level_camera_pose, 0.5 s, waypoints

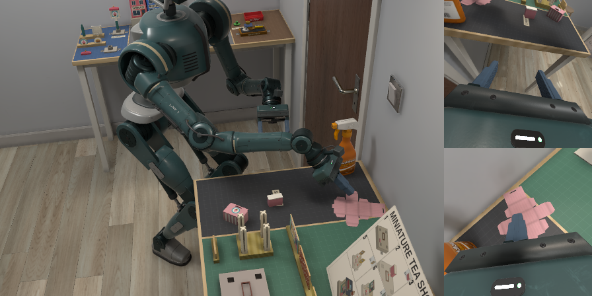R 315 1006 1115, 65 70 -30, -42 0 -91, 0. L 119 1023 1429, -1 50 -87, -100 0 1, 80. Base. Camera 1060, -4 59 80, 100 6 0
R579751529565570470458500409000 L530756607499550413400500501080 B500500500

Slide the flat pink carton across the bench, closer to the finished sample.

R579754528565570470458500409000
